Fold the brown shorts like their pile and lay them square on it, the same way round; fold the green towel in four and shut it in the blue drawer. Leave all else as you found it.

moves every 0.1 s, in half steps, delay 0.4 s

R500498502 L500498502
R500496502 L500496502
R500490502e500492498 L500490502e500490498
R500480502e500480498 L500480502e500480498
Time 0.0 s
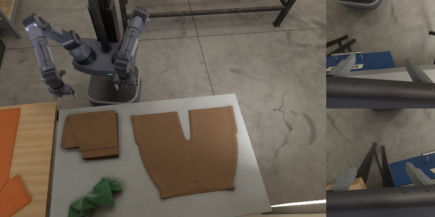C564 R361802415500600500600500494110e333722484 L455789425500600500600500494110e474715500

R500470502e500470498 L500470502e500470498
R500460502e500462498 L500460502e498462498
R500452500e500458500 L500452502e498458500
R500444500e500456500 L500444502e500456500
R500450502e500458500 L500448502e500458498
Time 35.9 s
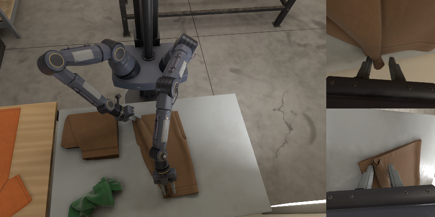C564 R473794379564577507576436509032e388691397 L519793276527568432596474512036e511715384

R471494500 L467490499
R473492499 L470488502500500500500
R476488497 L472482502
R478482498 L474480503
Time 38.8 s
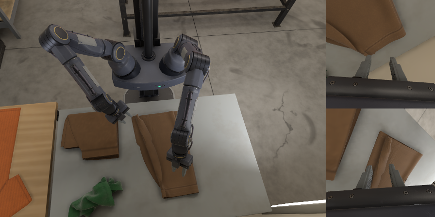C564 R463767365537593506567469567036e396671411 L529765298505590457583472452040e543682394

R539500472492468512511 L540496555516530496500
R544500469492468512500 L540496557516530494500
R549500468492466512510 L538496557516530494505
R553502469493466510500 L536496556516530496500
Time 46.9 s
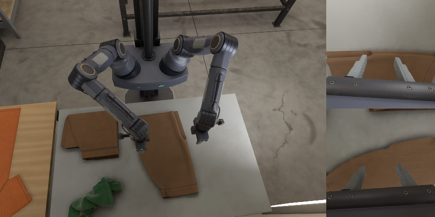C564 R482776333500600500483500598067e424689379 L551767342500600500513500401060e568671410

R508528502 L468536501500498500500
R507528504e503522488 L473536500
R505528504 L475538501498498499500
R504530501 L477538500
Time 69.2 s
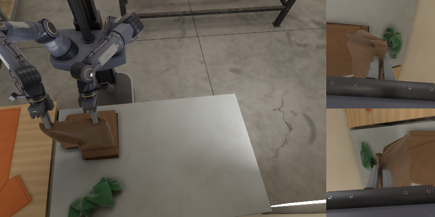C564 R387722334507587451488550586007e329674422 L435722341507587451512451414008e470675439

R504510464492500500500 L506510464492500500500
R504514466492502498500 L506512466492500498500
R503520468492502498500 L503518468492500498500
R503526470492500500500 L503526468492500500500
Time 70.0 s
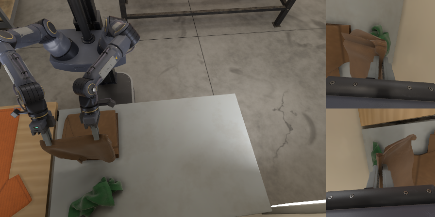C564 R389727317508581442489559580007e336682414 L437727324508581442511441420008e465683430

R497534516e484506499 L499536516
R496532522496500501500 L498532522496500499500
R495530530 L497528530496500501500
R496526536498500499500 L498524537
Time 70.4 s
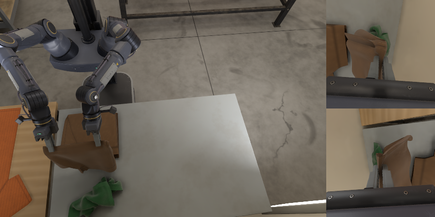C564 R389736314509578439489562578007e336685412 L437736321509579439511438422007e466687428

R495524538498500499500 L497526539498500499500
R494526536498500499500 L494524536
R494526536498500499500 L496526534498500499500
R496526536498500499500 L496526534
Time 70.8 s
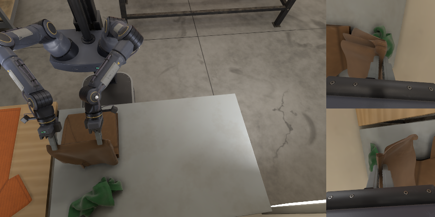C564 R389743319509577437489564576007e332684413 L437743325509577437511436424007e469685430

R496524536498500499500 L496526536496500499500
R496524534498500501500 L496524536
R494524536496500501500 L496524536
R496524536 L496524536498500499500
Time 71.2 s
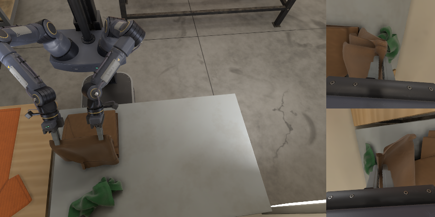C564 R388749326509576436490565575007e330680416 L436749333509576436510435425007e471682434

R497520530 L497518530
R498514522 L498512522
R499506512 L499506512
hold
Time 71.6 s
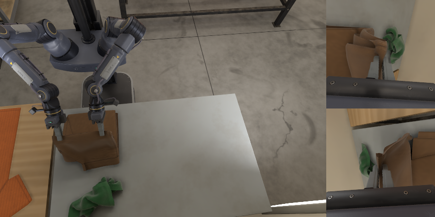C564 R387754333509575434489567574007e329677419 L435754340509575434510434426007e472679436

hold
hold
hold
L500496500
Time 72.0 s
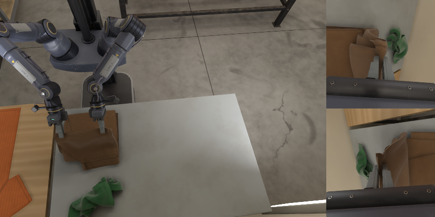C564 R387757337509575434489567574007e329675420 L435757344509575434510433426007e472678438

hold
hold
hold
hold
hold
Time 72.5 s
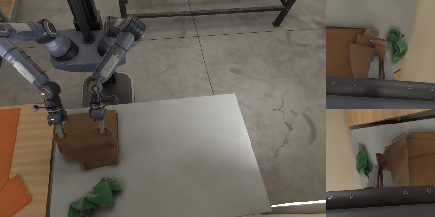C564 R387757337509575434489567574007e329675420 L435757343509575434510433426007e472678438

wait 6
R497504510498500499500 L499502510498500499500
R497510518 L499508518
R496516528496500499500e496498501 L497516526496500501500e506500502
R497520532 L497520532e508500502
R496524536496500499500 L496524536496500499500e504500501
R496524536494500498500 L496524536494500498500
R494524536 L496524536494500498500
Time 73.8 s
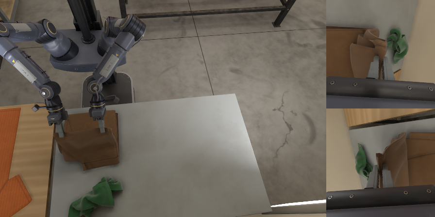C564 R386758338509574434489567573007e329675421 L434758345509574434510433426007e472677438

R496524536496500501500 L498524537
R496526536496500501500 L498526537496498499500
R496526536496500499500 L496526536
R494524534496500499500 L496524536496500499500
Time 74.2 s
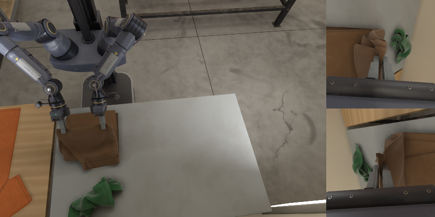C564 R386763345510572431490569571007e328674422 L434763351509572431510431429007e473677439

R496524536496500501500 L496524536496500499500
R496524534 L496524534496500499500
R494526534496500499500 L496524534496500499500
R494526536496500499500 L496526536496500499500
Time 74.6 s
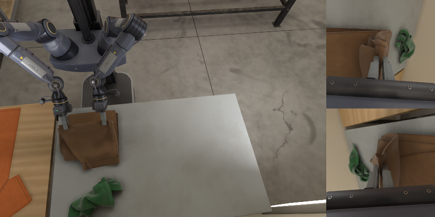C564 R385769352510570429490571569007e328674421 L433768359510570429510429431007e474678439

R496526536496500499500 L496526536496500501500
R496524536 L496526534
R496526536496500501500 L496526534496500499500
R494526534 L496524536
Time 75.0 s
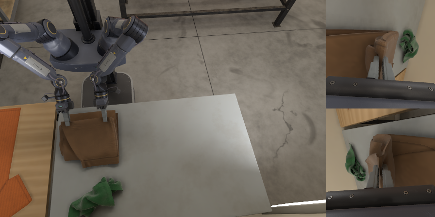C564 R384774359510568427490573567007e327677419 L432774366511568427509427433007e475680437

R494526534 L496526536498500499500
R494526536498500499500 L496526536498500499500
R496526534 L496526534
R497520526498502499500 L496520528498500499500
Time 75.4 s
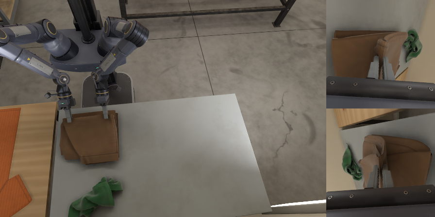C564 R383780366511566426490575565007e327680416 L431780373510566426509425435007e476684434

R498514522498500499500 L498514522
R498508514498500499500 L499506512
R498502506
L499500502
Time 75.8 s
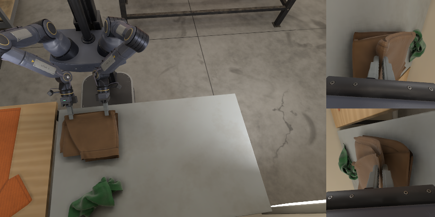C564 R382786373511565425491576564007e328685412 L430785380511565425509424436007e476689431

hold
hold
R498498506 L498498506
R497500510 L497500510
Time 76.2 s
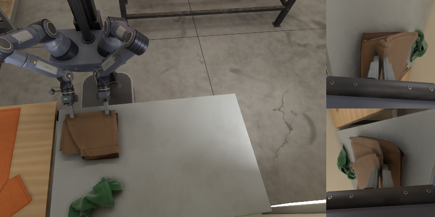C564 R382788376511564424491577564007e329688411 L430788382511565424509424436007e475691429

R497500512 L497500512
R497502512 L497500512
R495500511 L497500512
R495500511 L497500510
L498500508
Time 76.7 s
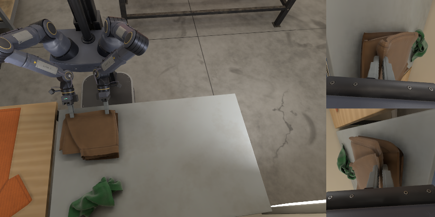C564 R382788377511564424491577564007e329688411 L430788383511565424509424436007e475691429

hold
hold
hold
R499498504500500500505 L499498502500500500505
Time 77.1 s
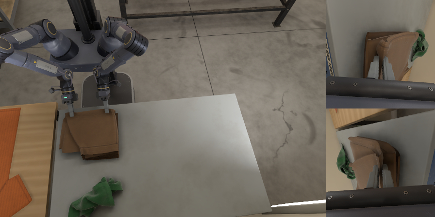C564 R381788378511564424491577564007e329688411 L429788385511565424509424436007e475692428

R499498504500500500511 L499496502500500500511
R499496504
R499496502500502500512 L499496504498500499521
R501496502 L501496504
R501496502 L499496502500500500500
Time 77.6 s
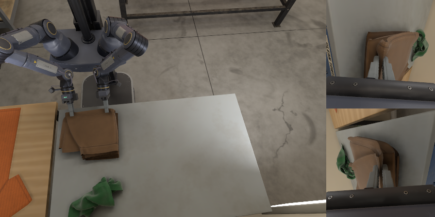C564 R381788379511564424491577564009e329688411 L429788385511565424509424436007e475692428

hold
hold
hold
R500498508 L499498510
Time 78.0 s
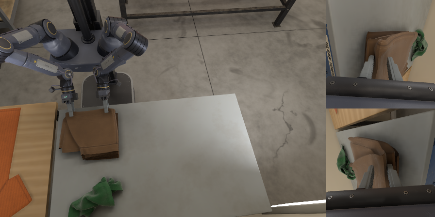C564 R381788379510564424492577564028e329688411 L429788386511564424508423436028e475692428

R499498518 L497496518502500501500
R498494529502500501500 L494494527
R497492532504498501500 L495492532502500501500
R497490530 L497490532502500501500
R495490530504500501500 L498488529504500501500
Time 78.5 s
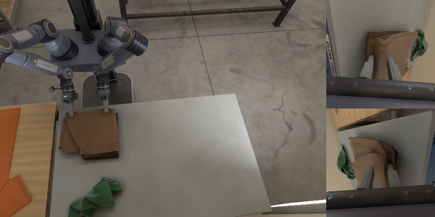C564 R381788380510564424492577564028e330688411 L429787387511565424509424436028e475691428

R493486525506502502500 L499486525506500500500
R492482521506500500500 L502484523506500500500
R493478519506500500500 L505478520508500502500
R489474516508500502500 L505474518508500502500
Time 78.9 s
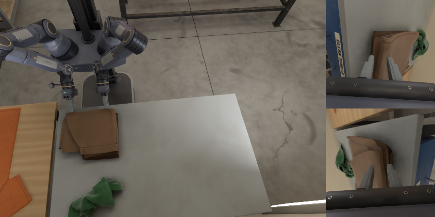C564 R380786386511566426491575565028e330686412 L428786393510566426509425435028e474690429

R491476510508500502500 L506476514506500500500
R494482507 L504482509504500499500
R496490505502500499500 L503488503
hold
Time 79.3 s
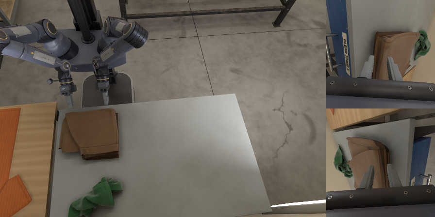C564 R379782390510569429491572569028e328681416 L429782397510570429510428431028e475684434

hold
L499500502
hold
hold
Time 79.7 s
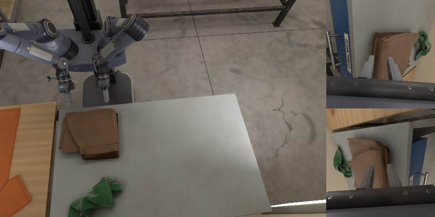C564 R378779391510572431490570571028e326675421 L430779398510572431510430429028e476678439

R498490501505500504500 L499490502506500500500
R495480503513498504500 L499480504514500502500
R493466502519498506500 L499468504520500504500
R489458501526498505500 L498462501524500503500e505454562
R488454499527496506500 L497458497526500503500
R487454494527496506500 L495456494528502504500
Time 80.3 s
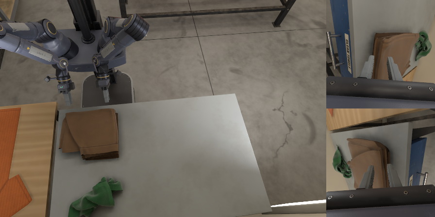C564 R377779391509573432490568572028e325674422 L430778398510573432510432428028e476677440

R485456494527496506500 L493456494528502504500
R484458491529496506500 L492458491528500504500
R481456488529496506500 L493456490530500505500
R479458488529496506503 L491458487528502504503
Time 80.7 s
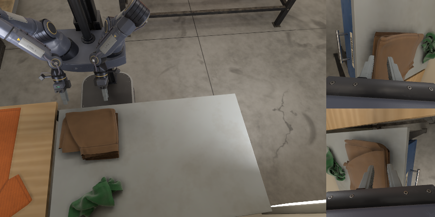C564 R375771391507584446486555582028e320664436 L429771398508583445511445417028e476668452

R476456481526494505500 L491456481526502503500
R475458470522492504506 L489458472522502502509
R471458450518490503500 L487456450520500504500
R467460434515490504500 L485458435516500503512
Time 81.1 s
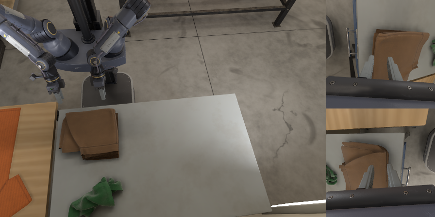C564 R372762388504593464482537591028e315661443 L428762396505593463512463408028e477665458

R468468437512492503500 L487464438512500501500
R476478453508494502500 L491474454508500500500
R488486478 L497486476
R497494495
